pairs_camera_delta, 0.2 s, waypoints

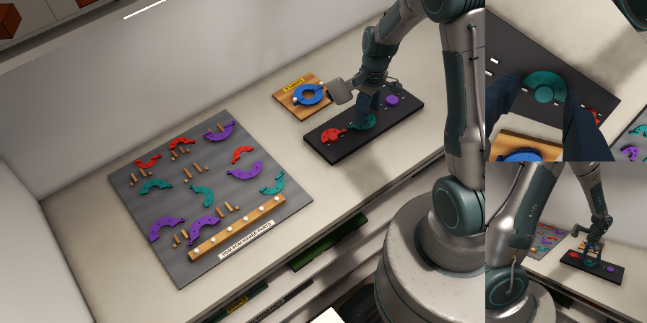R 336 -119 1339, -3 73 68, -63 51 -58, 69. Base. Camera 1074, -11 -61 -78

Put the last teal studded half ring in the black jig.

position x=-34 y=+2 z=-12 rotation rx=-0.3 ry=+1.7 rz=+1.9 | base forward=+0 left=+0 turn_left=+0.0
